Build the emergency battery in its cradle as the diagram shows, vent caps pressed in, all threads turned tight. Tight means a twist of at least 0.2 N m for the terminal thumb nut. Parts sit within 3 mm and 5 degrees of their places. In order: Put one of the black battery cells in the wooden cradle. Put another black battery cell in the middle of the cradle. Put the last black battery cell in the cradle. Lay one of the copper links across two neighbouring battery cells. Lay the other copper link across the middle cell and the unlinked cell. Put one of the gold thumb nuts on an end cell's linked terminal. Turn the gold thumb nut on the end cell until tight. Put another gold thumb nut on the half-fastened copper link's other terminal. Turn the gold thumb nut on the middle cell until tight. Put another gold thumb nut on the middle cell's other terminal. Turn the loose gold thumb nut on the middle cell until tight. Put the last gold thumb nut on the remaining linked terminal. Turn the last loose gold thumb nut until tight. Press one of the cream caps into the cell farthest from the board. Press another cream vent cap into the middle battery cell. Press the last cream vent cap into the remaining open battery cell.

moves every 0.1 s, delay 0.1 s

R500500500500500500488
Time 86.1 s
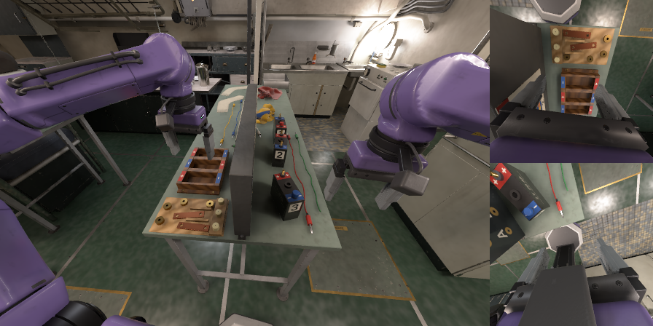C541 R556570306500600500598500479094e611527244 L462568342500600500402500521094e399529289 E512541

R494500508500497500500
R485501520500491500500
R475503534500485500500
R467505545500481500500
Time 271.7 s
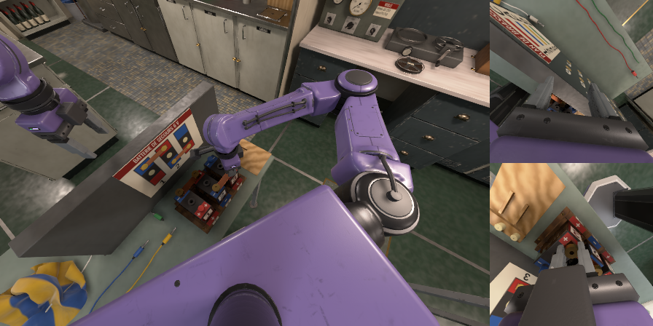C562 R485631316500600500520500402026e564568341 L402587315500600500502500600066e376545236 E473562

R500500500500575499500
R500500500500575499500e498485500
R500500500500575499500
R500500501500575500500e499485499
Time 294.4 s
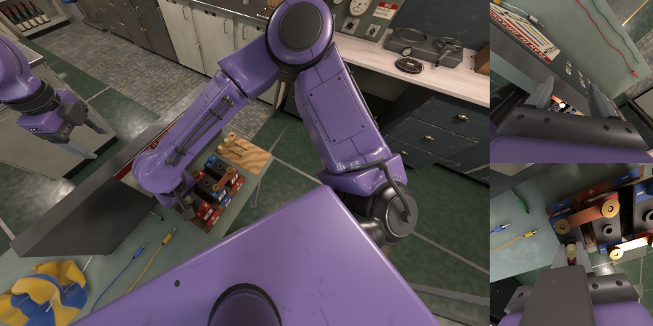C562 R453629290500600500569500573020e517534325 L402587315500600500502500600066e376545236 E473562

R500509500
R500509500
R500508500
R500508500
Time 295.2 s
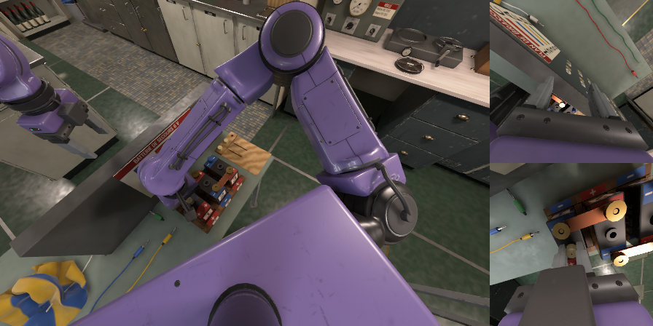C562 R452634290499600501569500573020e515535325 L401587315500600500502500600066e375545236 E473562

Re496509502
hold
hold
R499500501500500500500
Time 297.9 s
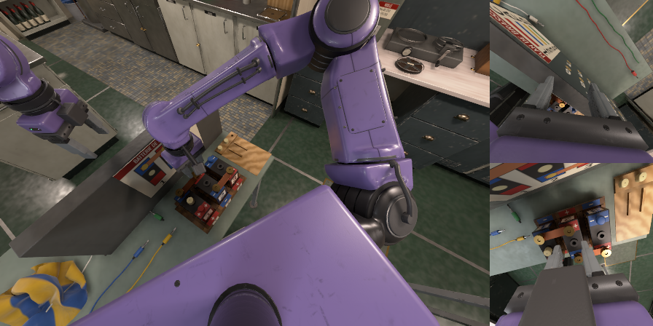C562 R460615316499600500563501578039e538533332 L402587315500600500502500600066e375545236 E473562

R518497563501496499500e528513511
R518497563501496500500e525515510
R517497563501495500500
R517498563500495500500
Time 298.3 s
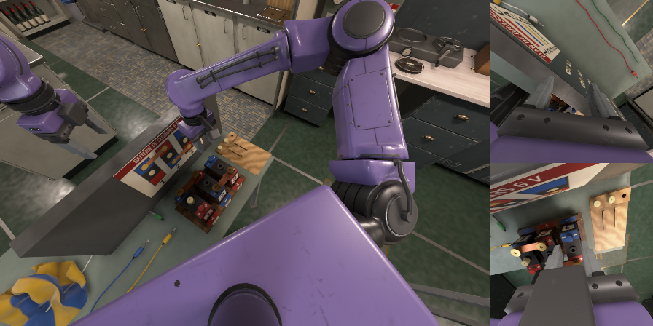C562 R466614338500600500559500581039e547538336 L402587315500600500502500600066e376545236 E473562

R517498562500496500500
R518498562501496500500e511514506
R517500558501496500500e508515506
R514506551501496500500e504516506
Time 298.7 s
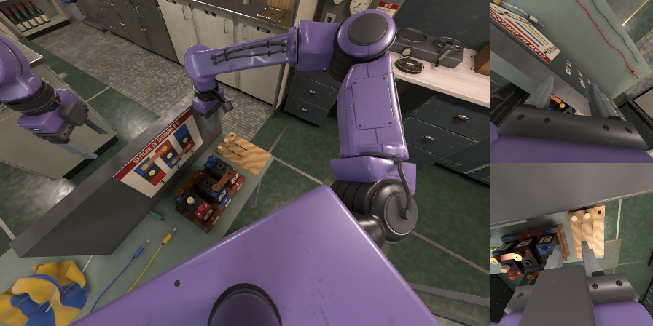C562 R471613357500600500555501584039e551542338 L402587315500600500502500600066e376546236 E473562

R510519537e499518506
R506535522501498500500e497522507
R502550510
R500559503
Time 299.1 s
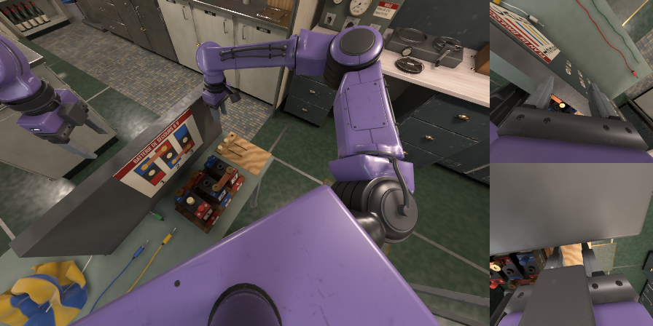C562 R475623369500600500552500586039e551550340 L402587315500600500502500600066e375545236 E473562

R500563501
R500564499e492530505
R500558499e492529504
R500547499e492525503
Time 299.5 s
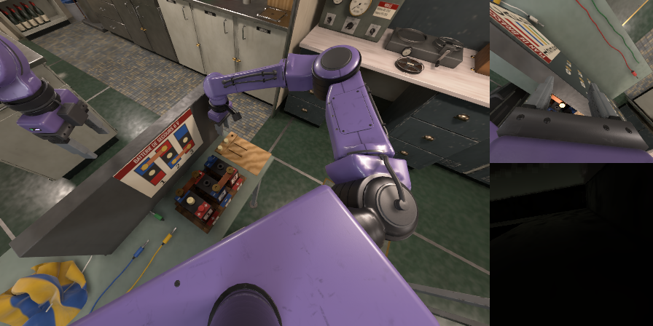C562 R475645370500600500552500586039e548560342 L402587315500600500502500600066e376545236 E473562

R500530499e493516502
R500515499
hold
hold
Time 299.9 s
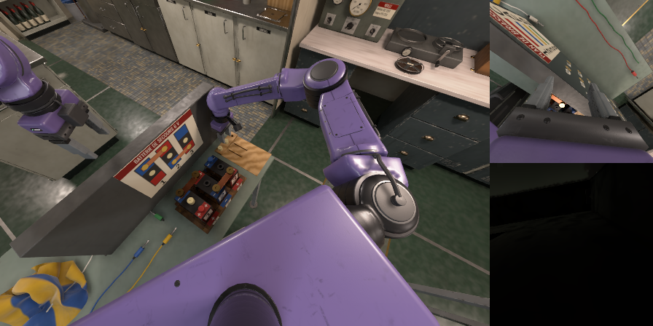C562 R475654370500600500552500586039e547565343 L402588315500600500502500600066e376546236 E473562

hold
hold
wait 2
R500507500
R501514500499499499500
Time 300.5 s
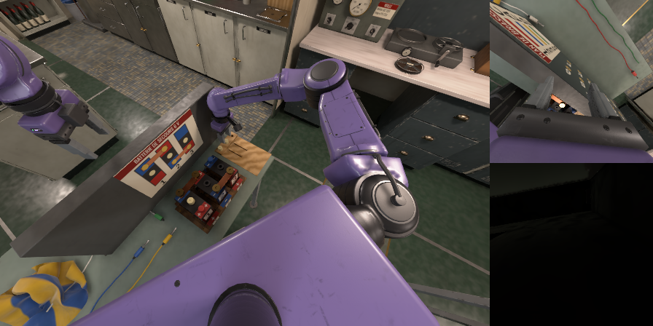C562 R475654370500600500552500585039e547565343 L402588315500600500502500600066e375546236 E473562

R501519500
R501517500
R500512500
hold
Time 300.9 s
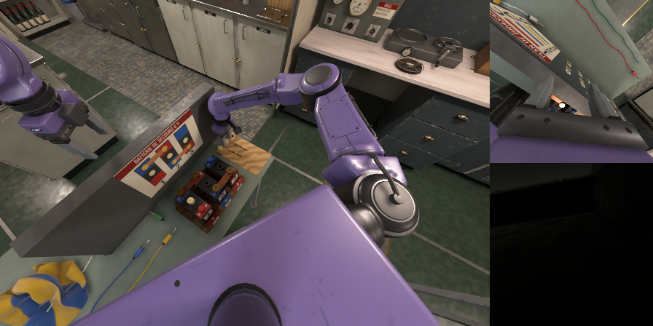C562 R475659370501600499551500586039e545567343 L402588315500600500502500600066e376546236 E473562

hold
hold
R500500500501500500471
hold
hold
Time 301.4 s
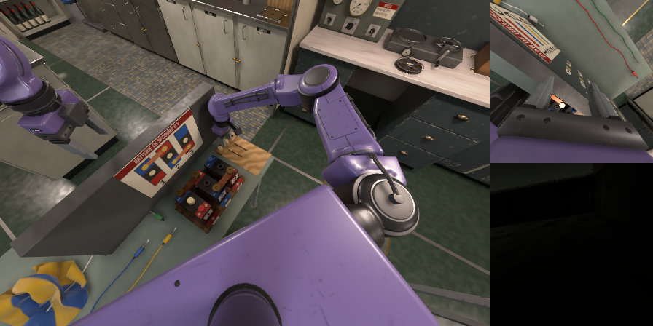C562 R475660370501600500551500586021e545568343 L402588315500600500502500600066e375546236 E473562

hold
R500498499
R500485500
R500468500e508486500
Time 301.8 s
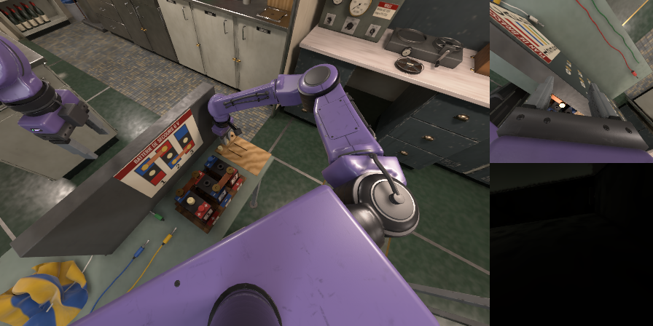C562 R475660370501600500551500586020e545568343 L402588315500600500502500600066e375546236 E473562

R500450500500501500500e513478499
R501441499499501500500
R500435499
R500435498
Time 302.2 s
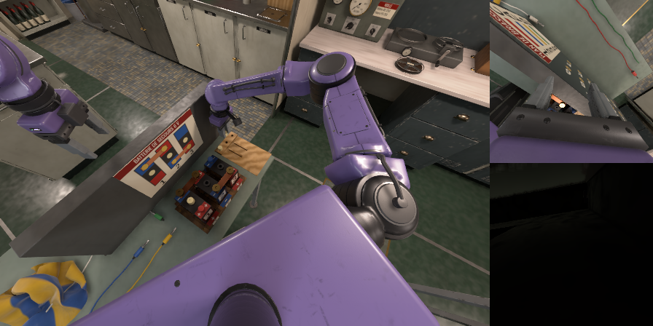C562 R475640369500600500552500586020e549558342 L402587315500600500502500600066e375545236 E473562

R498435494e508469493
R497438486500501499500e507470492
R495444473e506471491
R493452460e505471490
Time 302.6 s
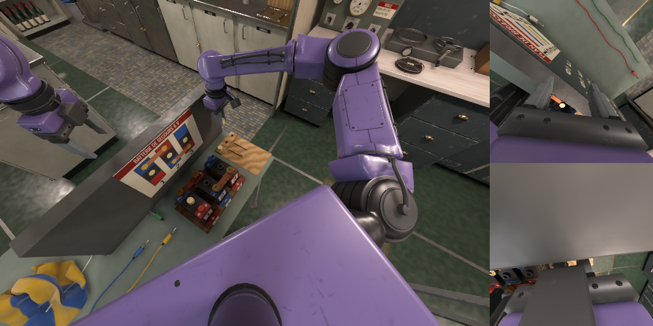C562 R474618365500600500553500585020e552547339 L402587314500600500502500600066e376545236 E473562

R492465448e503475491
R490476441499501500500
R489486437
R488491436
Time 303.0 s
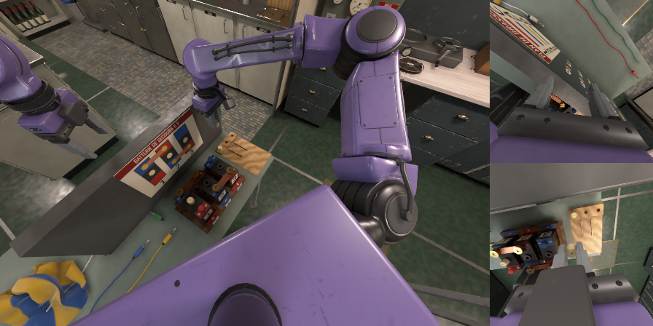C562 R471608347500600500553500585020e553538336 L402587315500600500502500600066e375546236 E473562

R489495435e489484492
R489499435e485486492
R489506435499501500500e480489493
R490514438e475491493
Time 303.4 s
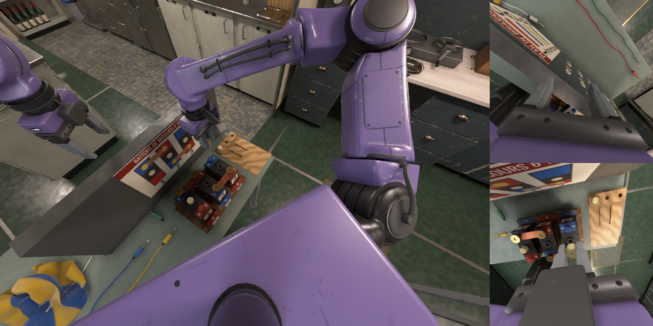C562 R467607324500600500554500584020e548532333 L402587315500600500502500600066e376545236 E473562

R491527446e472498496
R493538456e471505499
R495544471e474512503
R497541484e480516505
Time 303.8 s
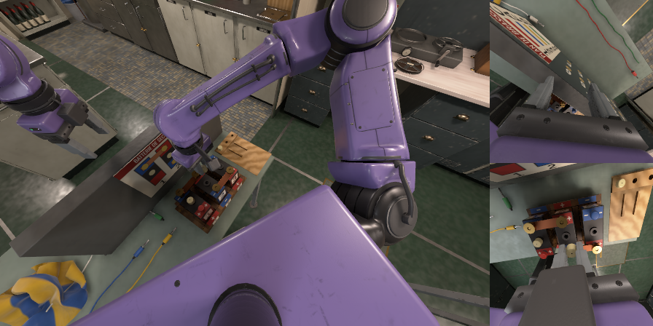C562 R464619308501600500554500584020e538533332 L402587315500600500502500600066e376545236 E473562

R499531494e488514505
R501519498e494509503
R501509499e498504501
Re499501500
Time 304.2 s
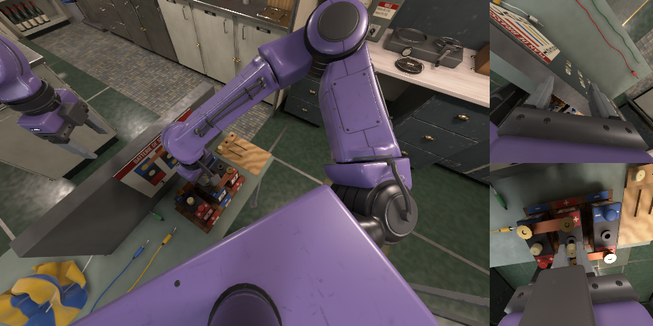C562 R464627306500600499554500584020e535537333 L402587314500600500502500600066e376545236 E473562

R500501500500501500500
hold
hold
hold
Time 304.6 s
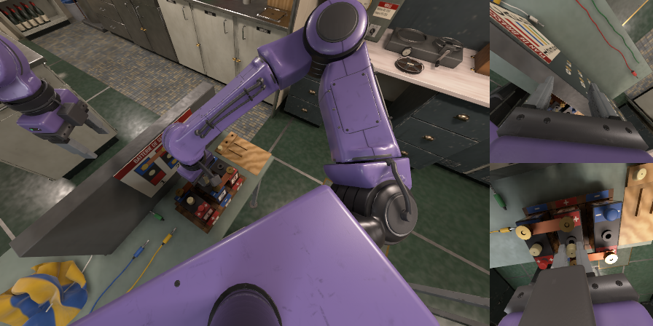C562 R464628306500600499555500584020e535537334 L402587315500600500502500600066e376545236 E473562

hold
R499502501501500500500
R498505502
R498508502
R499509501
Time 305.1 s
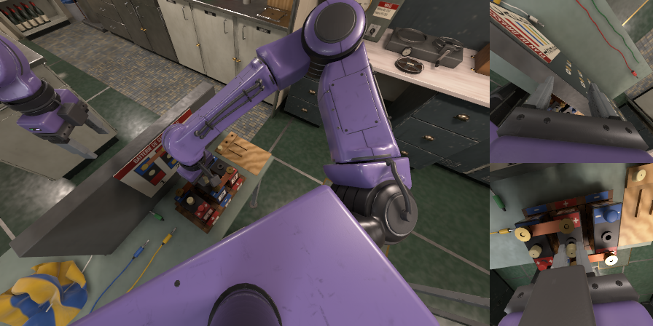C562 R463629307500600500555500584020e534537334 L402587315500600500502500600066e376545236 E473562

R500509500
R501508500
R500508499
R500510500e498507503
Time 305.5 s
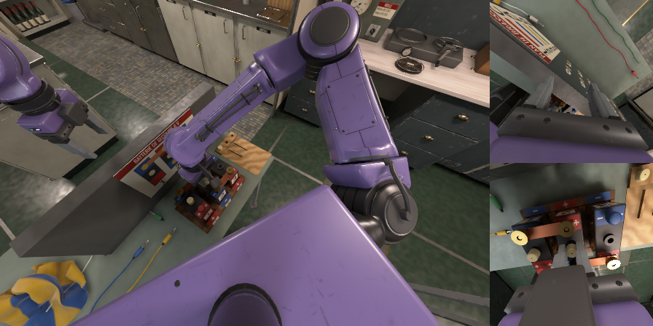C562 R463631307500600500555500584020e533538334 L402587315500600500502500600066e375545236 E473562

R500510500e498508503
R500511501
R500512501
R500512501500500500500
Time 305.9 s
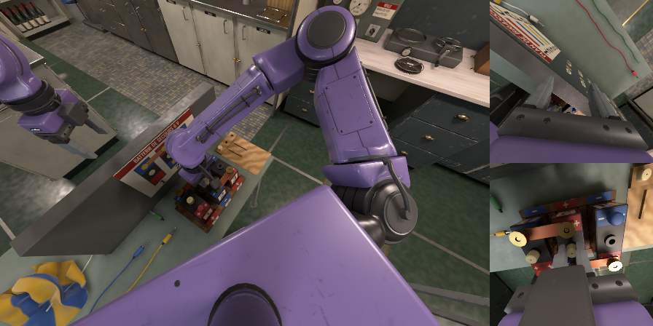C562 R463633307500600501555500584021e532540335 L401587315500600501502499600066e375546236 E473562

R500510501
hold
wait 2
R500505501
R500502501
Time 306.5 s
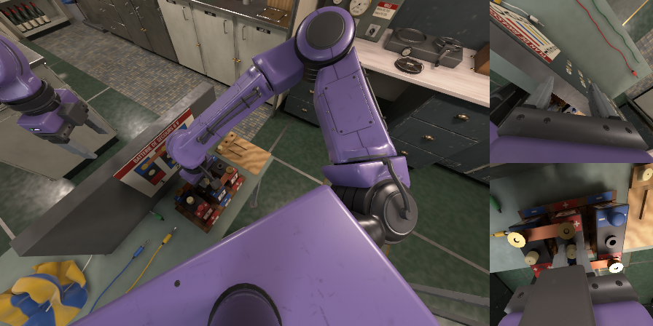C562 R463633307500600501555500584020e532540335 L401587315500600501502499600066e375546236 E473562

R500500501
R500498501
hold
hold
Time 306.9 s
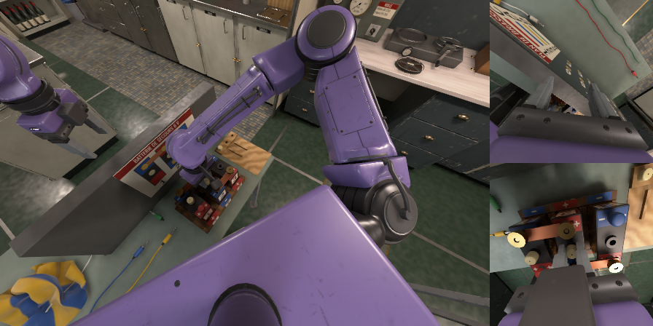C562 R464633307500600500555500584020e532539334 L402587315500600500502500600066e376545236 E473562

hold
R500498500500500500514
hold
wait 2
R500492501
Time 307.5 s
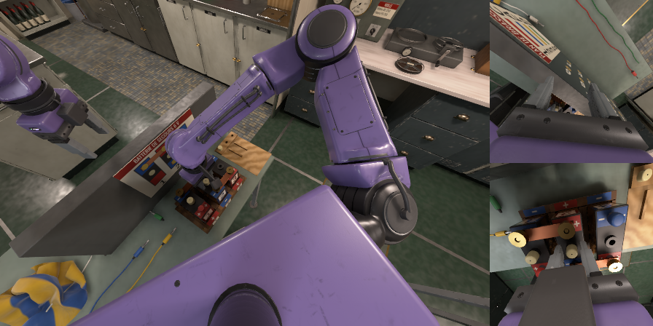C562 R463633307500600500555500584034e533539334 L402587315500600500502500600066e376545236 E473562

R500478502
R501467509e516488498
R502466521
R504474538500499500504
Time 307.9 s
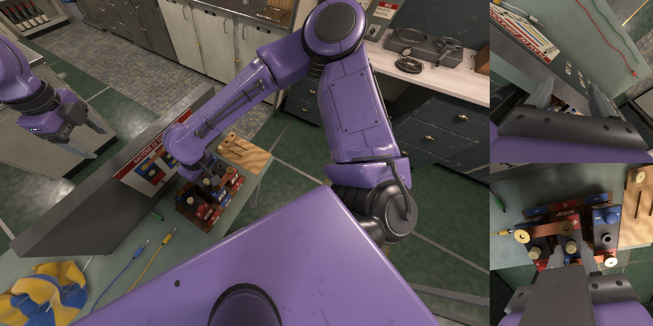C562 R464625308500600500555500584034e537536334 L402587315500600500502500600066e376545236 E473562

R505486554e524507507
R506497564500499500500e522514510
R506505568e518519511
R507512567500499500500e513521510
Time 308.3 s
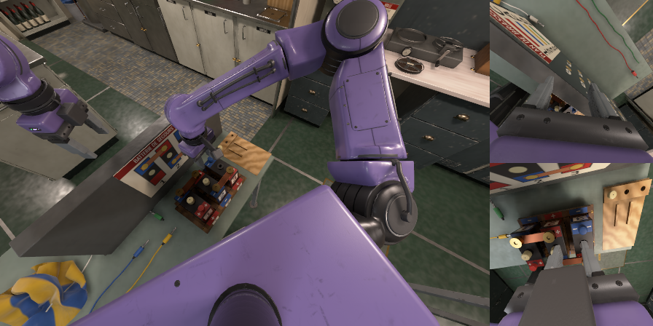C562 R465620326500600500554500584038e545539336 L402587315500600500502500600066e375545236 E473562

R507519565e507524510
R506528560501499500500e502528510
R505539554501499500500
R504550542
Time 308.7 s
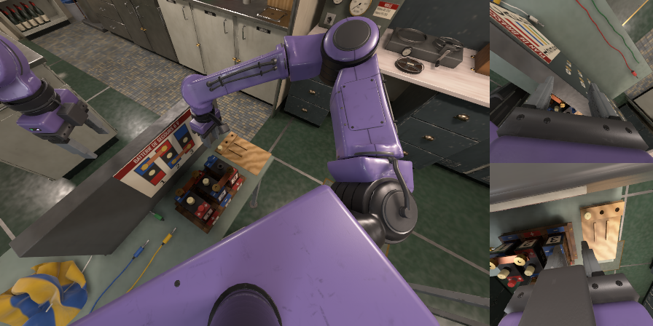C562 R467627349500600500553500585038e547548340 L402587315500600501502499600066e375546236 E473562

R503558530501499500500
R501556518e490531505
R500548509e490529504
R499534503
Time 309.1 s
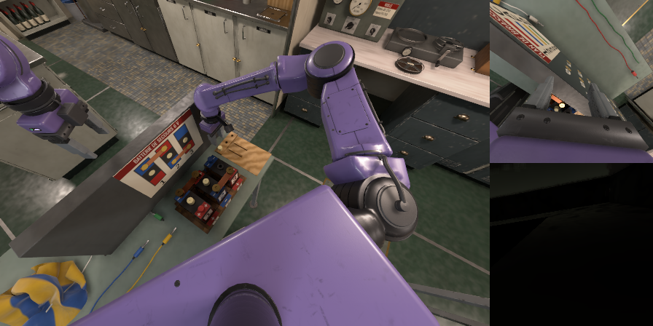C562 R469646359501600500552500585038e543559342 L402587314500600500502500600066e376545236 E473562

R499518500
hold
R500501499
hold
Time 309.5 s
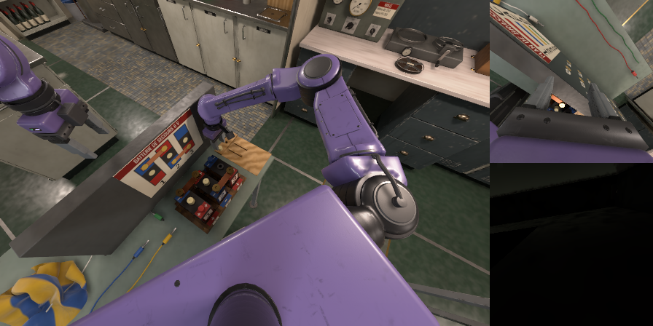C562 R468653360500600500552500586038e542562342 L402587315500600500502500600066e376545236 E473562

hold
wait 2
R500507499500499500500
R501514499
R501519499
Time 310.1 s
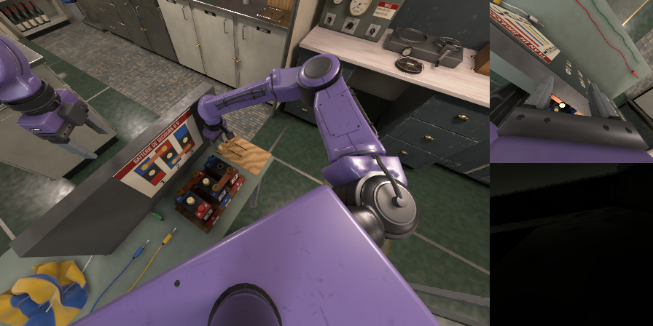C562 R468654359500600500551500586038e542563342 L402587315500600500502500600066e376545236 E473562

R501518500
R500513500
R500507499
R500501500500500500500
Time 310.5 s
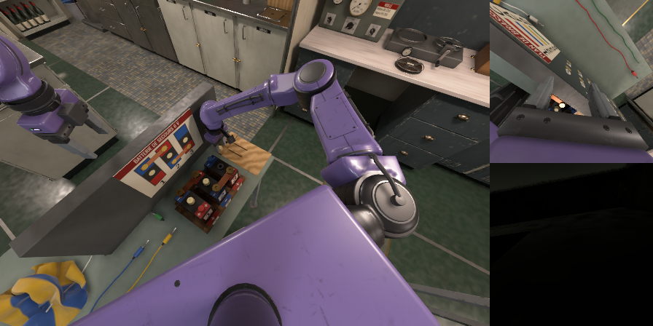C562 R469659359500600500551500586038e541565342 L402587315500600500502500600066e376545236 E473562

hold
R500500500500500500471
R500500500
hold
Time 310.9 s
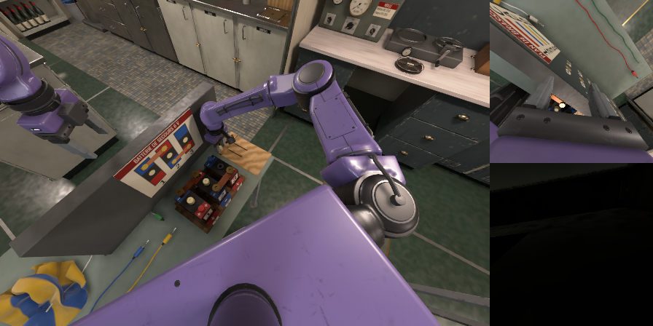C562 R469660359500600500551500586020e540565342 L402587315500600500502500600066e376545236 E473562

hold
R500497500
R500485499
R500469498e509486500
R501453493500501500500
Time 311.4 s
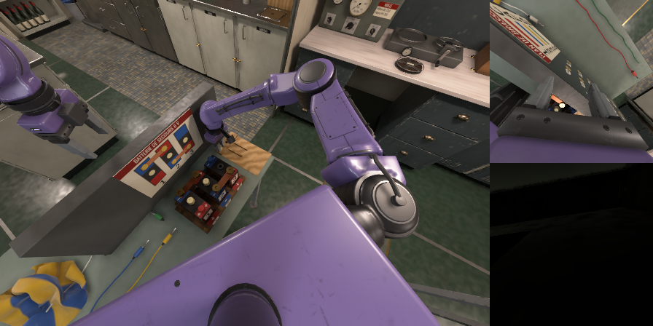C562 R469656359500600500551500586020e542563342 L402587314500600500502500600066e376545236 E473562

R503444487
R504441478
R506444469499501500500e517465493
R507450460e517469492
